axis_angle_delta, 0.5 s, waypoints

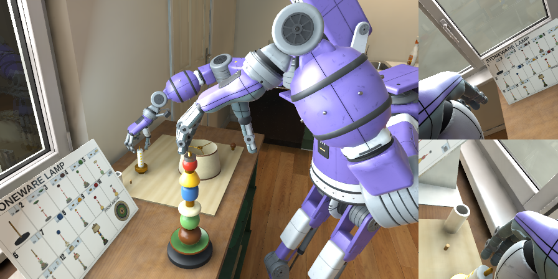R 555 -483 126, 0 1 -100, 98 18 0, 39, tips 15 20 124, 24 73 125, 6 73 125, -10 40 66. L 493 230 482, 0 0 -100, -91 42 0, 96, tips 15 12 123, 21 -106 124, 4 -106 125, -13 -107 122. Base. Camera 675 669 722, -31 -84 -44, -94 34 3

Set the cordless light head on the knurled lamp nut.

right position: 0.0 0.0 -2.0; rotation: -0.58 -0.61 -0.54 0.3; gripper: 3.6; thumb: 0.0 0.2 0.0; index: 0.0 -0.2 0.0; middle: 0.0 -0.3 0.0; ring: 0.0 0.0 0.0
left position: 0.0 0.0 0.0; rotation: 0.24 -0.97 0.03 0.8
base: -0.1 0.0 0.0
